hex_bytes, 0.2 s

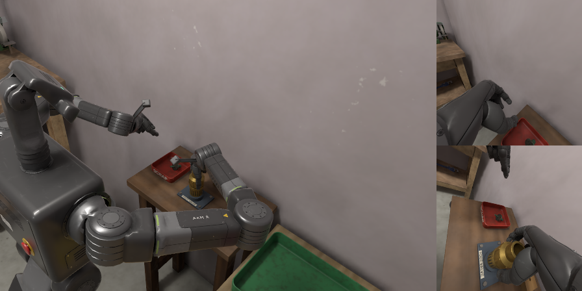R -3 942 955, 0 100 -1, -18 1 98, 62, tips 15 8 124, 24 86 125, 7 85 125, -10 40 67, -22 39 59. L -176 862 1123, 60 75 28, 43 0 -90, 15, tips 14 -26 124, 15 -68 126, 7 -43 74, -10 -40 66, -21 -39 60. Base. Camera 1040, 5 63 77, 100 -8 0

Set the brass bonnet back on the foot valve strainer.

7FB80E7FA7F68044495AA800800800800800800800800800800800800800800800800800800800800800D88800800800800800800800800800800800800800800800800800800
